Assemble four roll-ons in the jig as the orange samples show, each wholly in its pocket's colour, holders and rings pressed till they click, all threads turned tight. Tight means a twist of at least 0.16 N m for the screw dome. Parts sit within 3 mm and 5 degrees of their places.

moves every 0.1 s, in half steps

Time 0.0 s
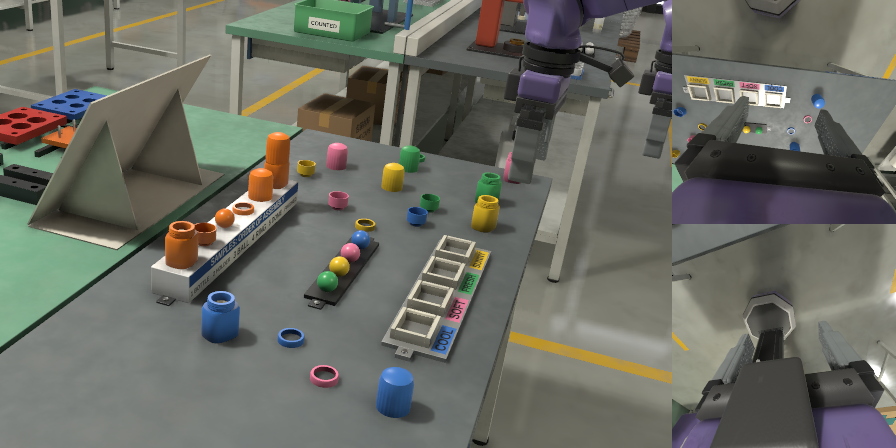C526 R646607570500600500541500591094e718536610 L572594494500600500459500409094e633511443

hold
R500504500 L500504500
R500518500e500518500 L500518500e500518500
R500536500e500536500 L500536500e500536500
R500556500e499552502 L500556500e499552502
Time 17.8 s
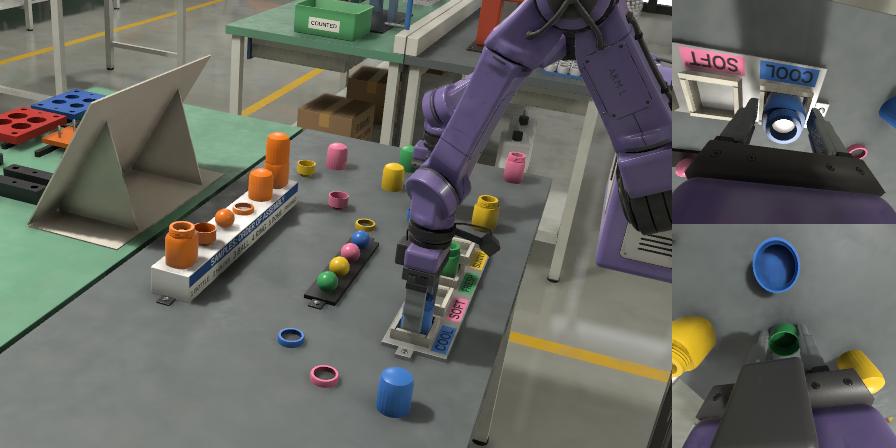C526 R566671636500600501406500533039e634580667 L547665511500600500463500407069e575534491

R500472496 L500470500
R500442486 L500438500
R499420457 L494404506
R500414426 L485388512500502500500
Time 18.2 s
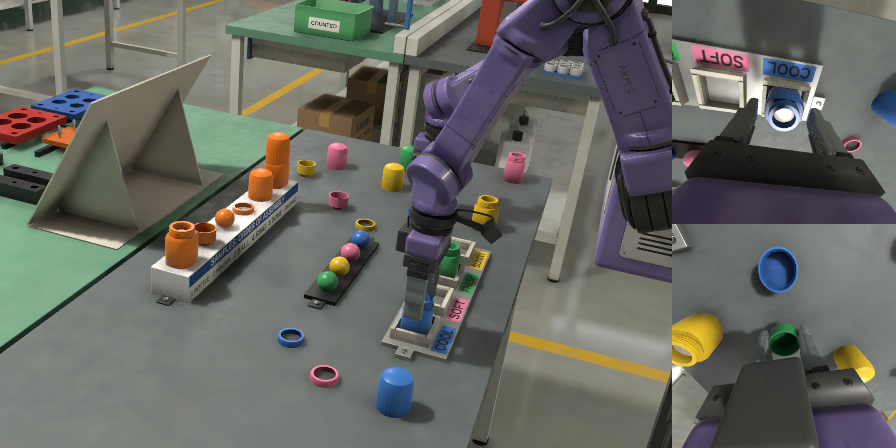C526 R565665634500600500406500533039e635577666 L547658512500600500464500407069e581530487

R500426397e469456475 L461400532500516500500
R496442381e452458467 L433428552500532500483
R495460371498500499500 L410470570500550500500
R496468366 L399506580500564500500
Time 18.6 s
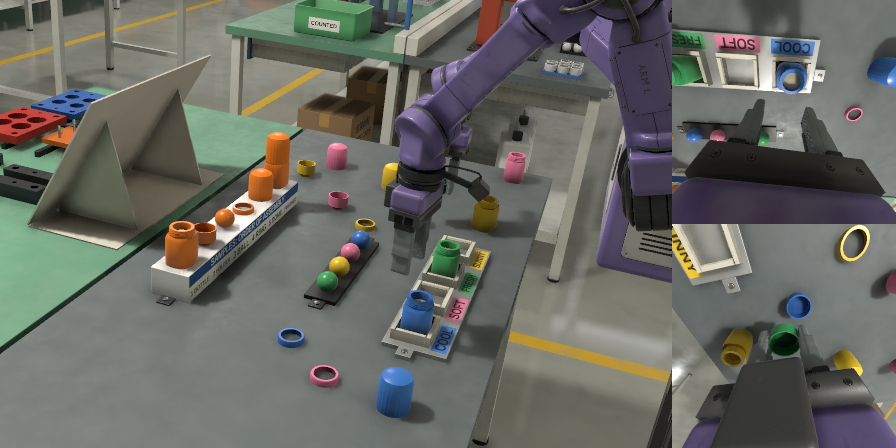C526 R565654617500600501406499533039e629569661 L538644518500600500451500413052e583529482

R497474365 L396530583500572500500
R498474363e428464435 L398542581500576500500
R499474361e428468430 L402546578502576501500
R498472363e430470424 L411550571502576501500
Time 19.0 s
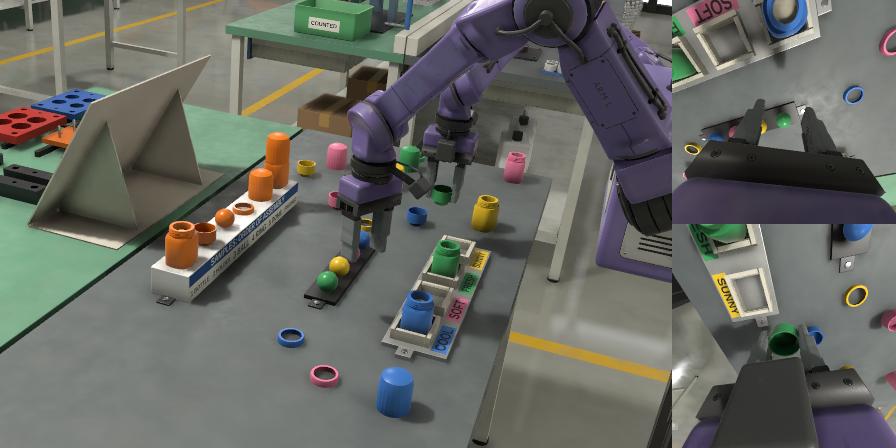C526 R564650595500600501406500533039e617563651 L522650531500600500421500438052e567539487

R498474363e433470416 L427550558502570501500
R498474363e438474412 L446550544502558501500
R499478369e443480411 L468540527502540501500
R498482377e449486413 L484530514
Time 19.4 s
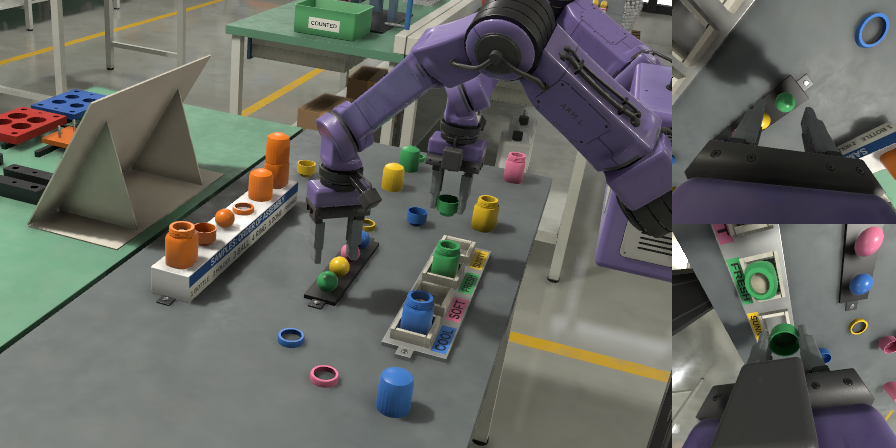C526 R564646574500600501406500533039e607558638 L512657539501600500405501468052e557551491

R500496397
R500508419 L499508502
R501514451
R499516476
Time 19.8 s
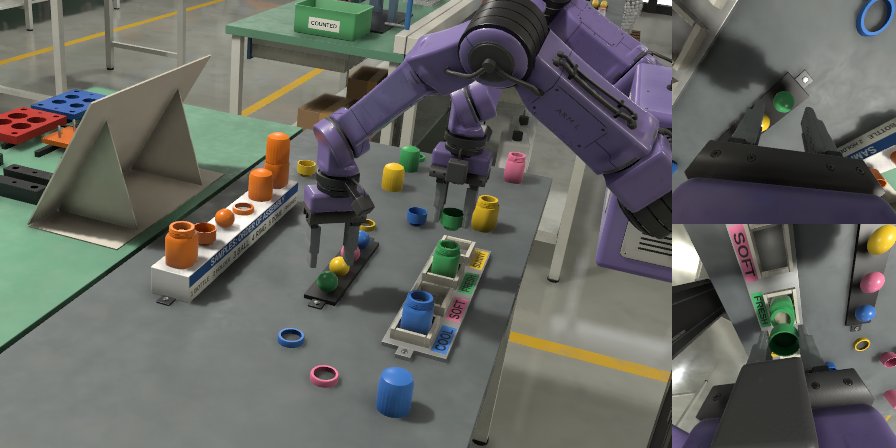C526 R564646559500600501406500533039e601557626 L512659540500600500404500472052e556552491

R500512493
hold
hold
R500502500
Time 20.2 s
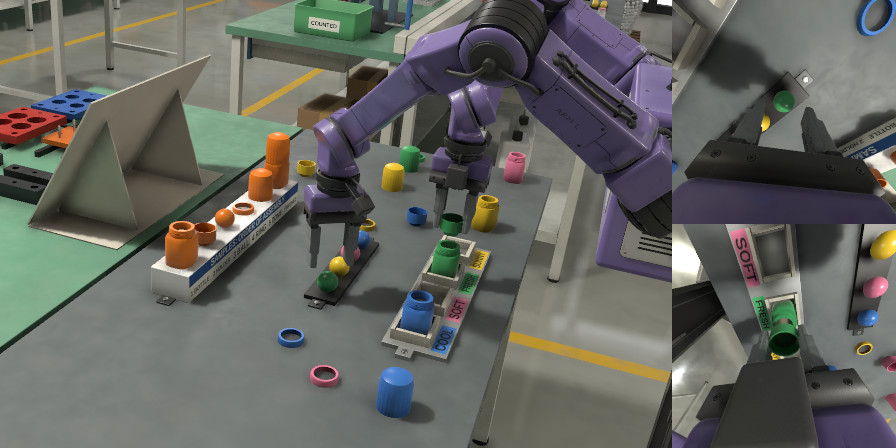C526 R563647558500600500406500533039e600558625 L512659540500600500404500472052e556552491

hold
hold
R502514501
R502528501
R502538501
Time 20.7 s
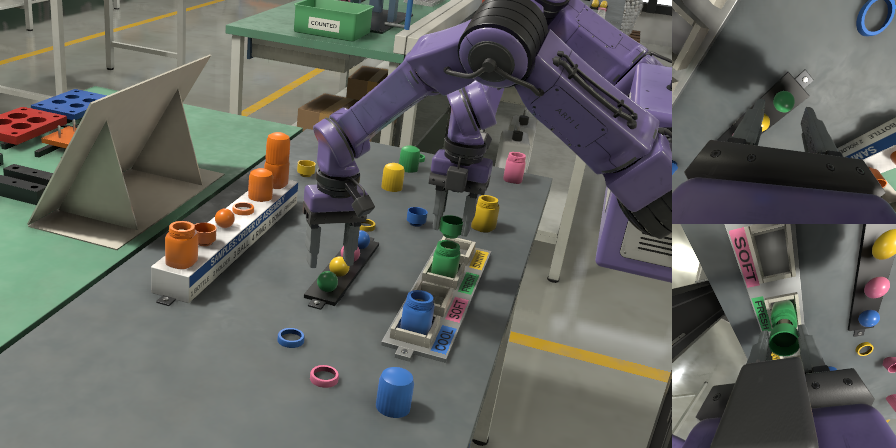C526 R563648558500600500406500533039e599559625 L512659540500600500404500472052e556552491

R500538500
R500536500e488522500
R502534501
R502530501
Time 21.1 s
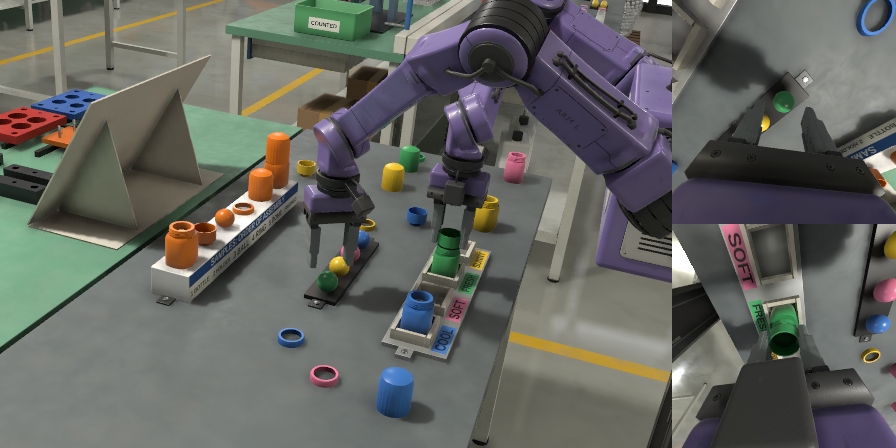C526 R564655558500600500406500533039e597562625 L512659540500600500404500472052e556552491

R500526500
hold
R502526501
hold
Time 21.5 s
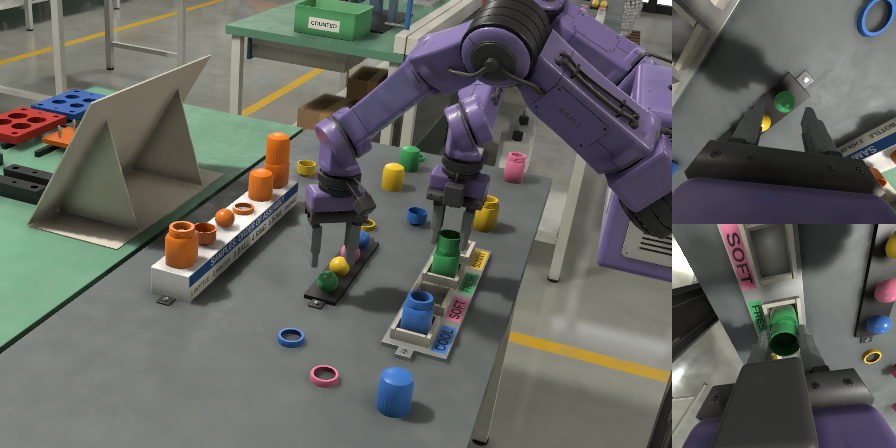C526 R563655558500600500406500533039e597562625 L512659540500600500404500472052e556552491

L497502501
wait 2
L496524502
L494546501
L494558501
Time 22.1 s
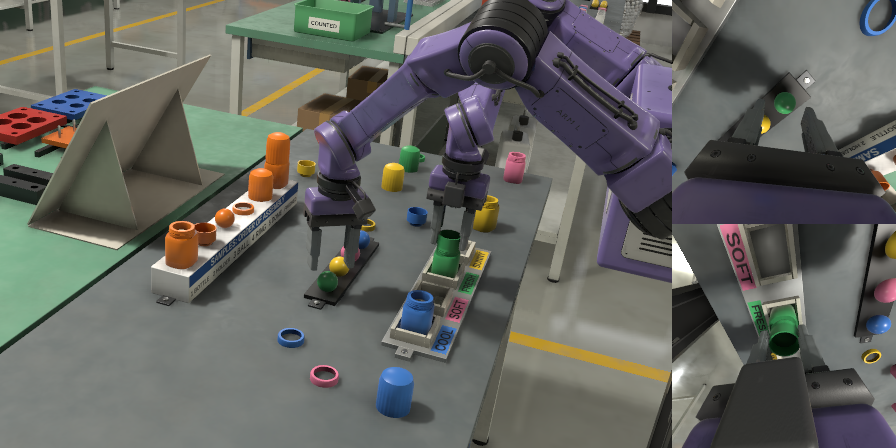C526 R563655558500600500406499533039e597562625 L512662540500600500404500472052e555554492

L494554501
R502514501 L497536501
R502506501
R502504501 L498508499
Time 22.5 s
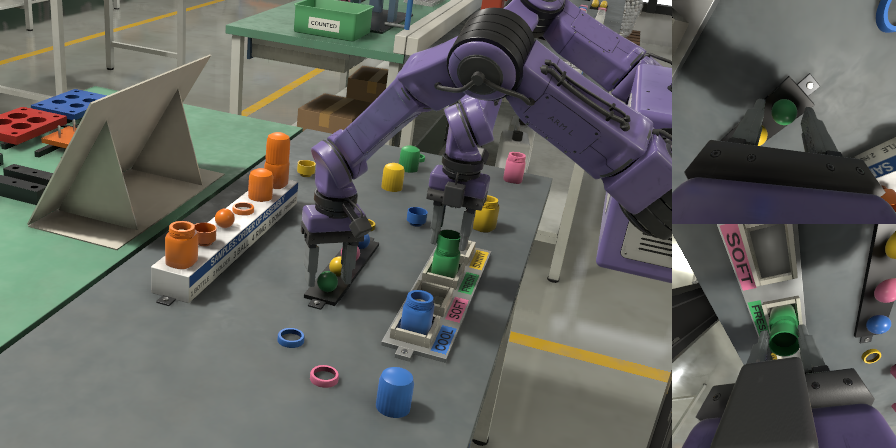C526 R563655558500600500406500533039e597562625 L512669540500600500404500472052e553557494

hold
R502504501500500500517 L500500500500500500476
hold
hold
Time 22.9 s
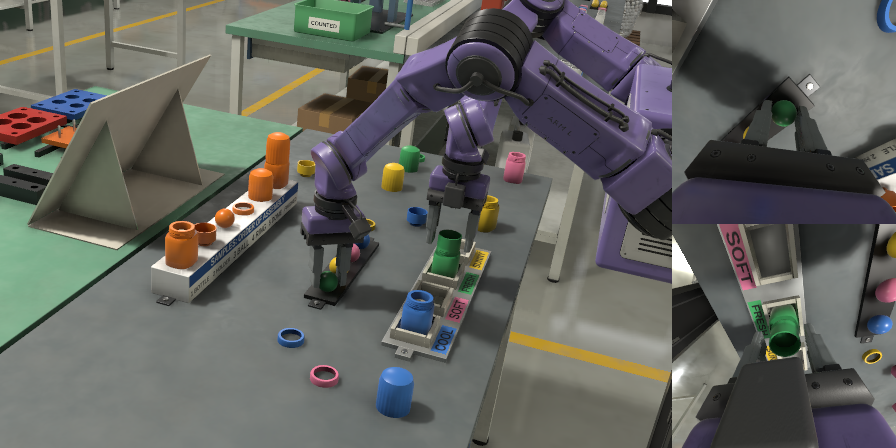C526 R564656559500600500406500533056e597562625 L511669540500600500404500472034e553557494

hold
R501494498 L500498500
R500468500 L502478501500500500494
R499440509e520476517 L508456503
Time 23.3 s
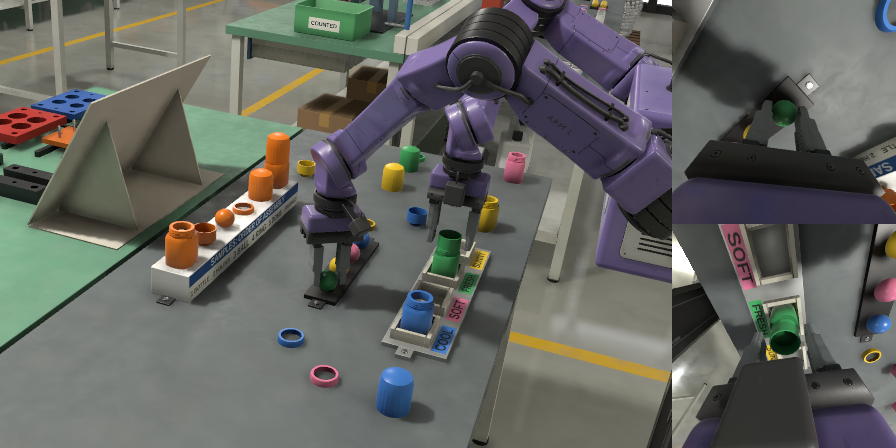C526 R564654559500600500406500533056e598561625 L511667540500600500404500472034e553557494

R493434543 L525436509e524458485
R491446584500500500504 L547428516e534448488
R487478620 L568432524e542444494
R485504638 L579438529e547444501
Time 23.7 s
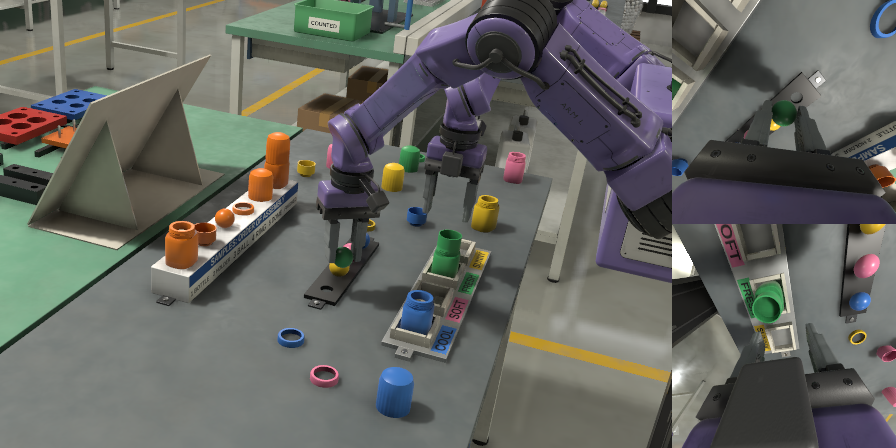C526 R562646571499600500406500533060e604559634 L519657543500600501404500472034e558549492

R484524642 L586448532498500499500e548446507
R484532642 L591454532e548450510
R483536641 L593458534e547454511
R484538639 L594460532e548458510
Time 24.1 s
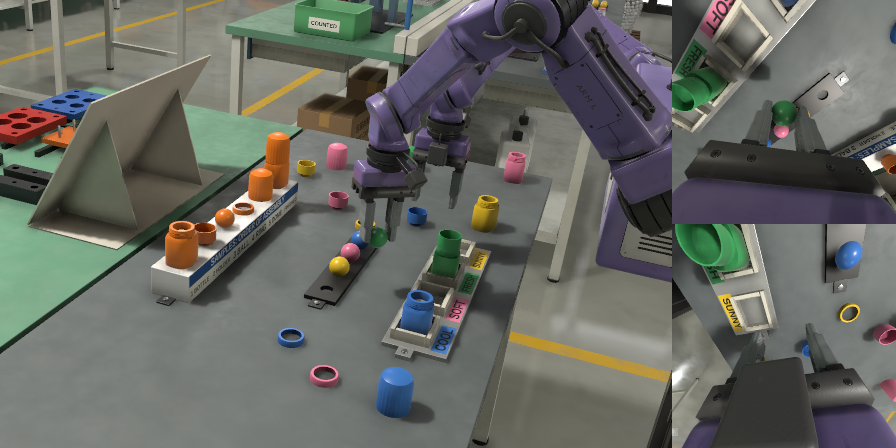C526 R559651594500600500406500533060e613564648 L533649548500600500404500472034e566541493

R485540633 L594462535e550462511
R486540624 L595462533e551464509
R489542602 L594464532e550466511
R491542577 L594464532e550468511
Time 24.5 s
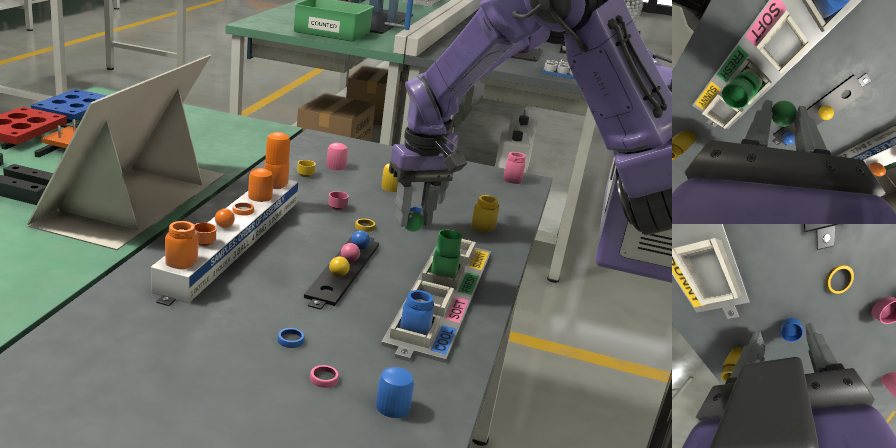C526 R557657613500600500406500533060e620570657 L548643553500600500404500472034e574535495

R494536546 L589468531e547472511
R498528522 L585474531e543478511
R498516506 L569488526
L555504519
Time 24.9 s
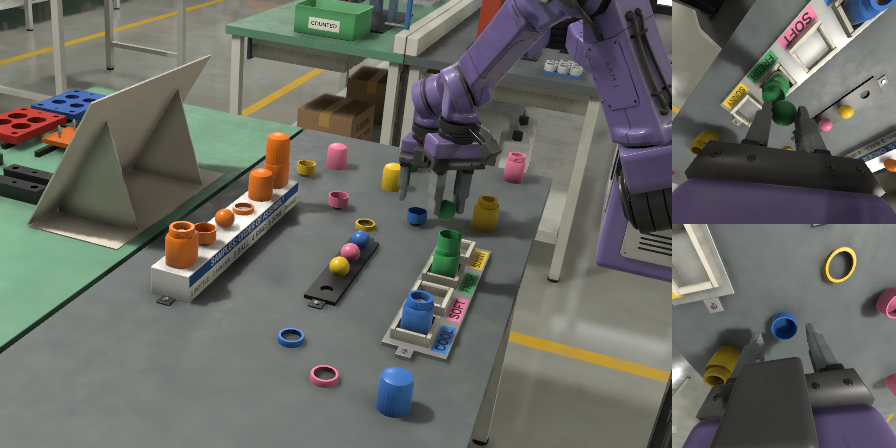C526 R557661617500600500406500533060e621573659 L559639557500600500404500472034e582531497

L531512511
L516514505
L506510502
R500500500
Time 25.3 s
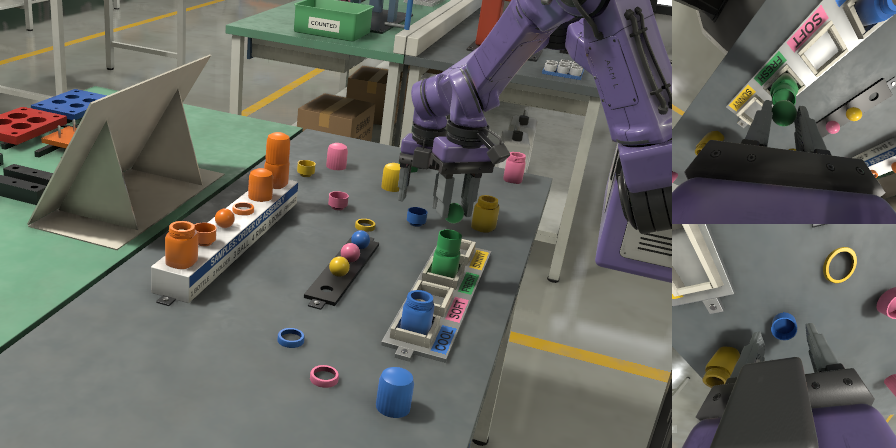C526 R557662617500600500406500533060e621573659 L564641559500600500404500472034e583531499

hold
hold
hold
L498520499
L501540498
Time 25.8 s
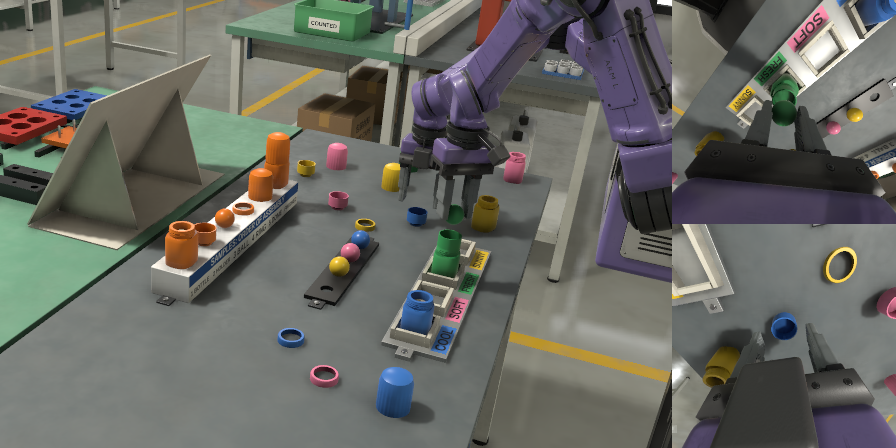C526 R557662617500600500406500533060e621573659 L564643559500600500404500472034e583531499

L501552498
L501548498
L500534500
L500522500
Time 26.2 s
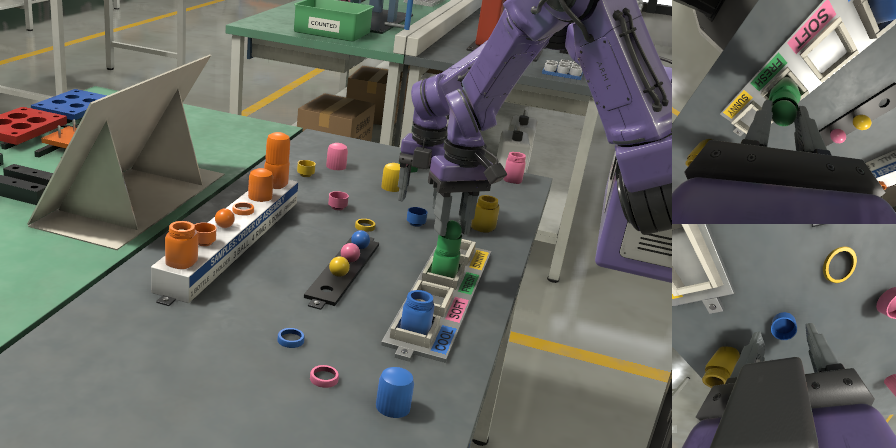C526 R557662617500600500406500533060e621573659 L564650559500600500404500472034e581533504

hold
L501504498500500500516
hold
hold
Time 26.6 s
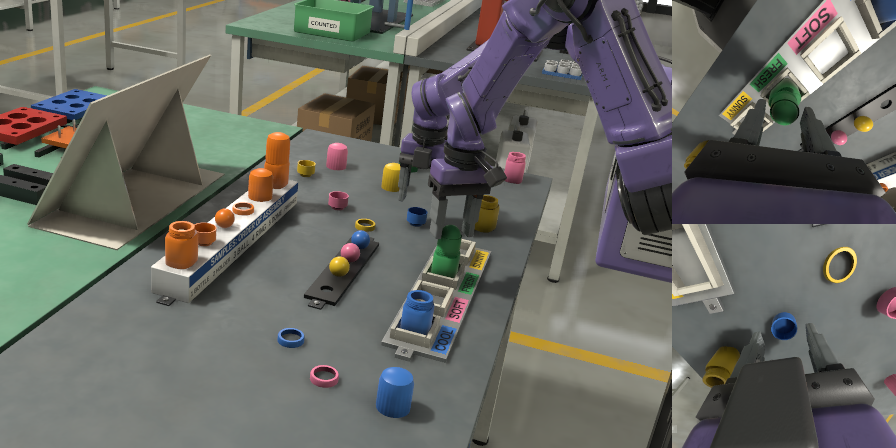C526 R557662617500600500406500533060e621573659 L564651558500600500404500472050e580534504

hold
L498494499
L498468496
L490440489
